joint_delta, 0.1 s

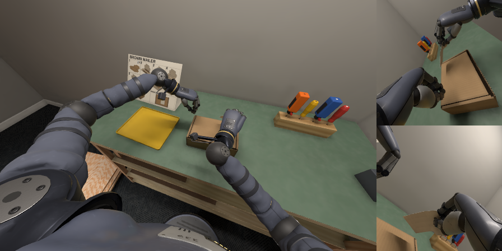R joints 27 7 -57 116 -52 -83 50, 550 -28 1084, 75 -23 -62, 63 -1 77, 0, tips 16 42 123, 20 53 125, 5 51 125, -12 48 120, -27 50 110. L joints 68 49 -66 87 108 -58 -46, 581 161 1045, 7 -20 -98, -29 93 -21, 0, tips 14 -46 123, 22 -53 125, 4 -51 124, -13 -51 122, -27 -53 109. Torso joints 765. Base. Head 19 49. Camera 124 26 1474, 62 22 -75, 33 -94 0

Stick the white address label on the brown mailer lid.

R516430434386376496565500t500515494i500488495m500494497r500500501l500500500 L500500500500501500500500t503483492i498512495m501504497r500500500 B500500500 E500500
